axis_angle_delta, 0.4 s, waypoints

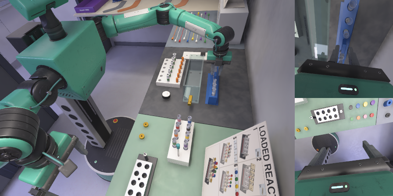R 381 -480 321, 0 0 -100, 0 -100 0, 110. L 746 208 121, 0 0 -100, 100 0 0, 27. Base. Camera 680 -546 748, -30 61 -74, 95 28 -15

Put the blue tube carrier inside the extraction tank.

right position: 0.0 0.0 0.0
left position: 0.0 0.0 -2.7; rotation: -0.62 -0.78 0.13 0.1
base: 0.0 0.0 0.0
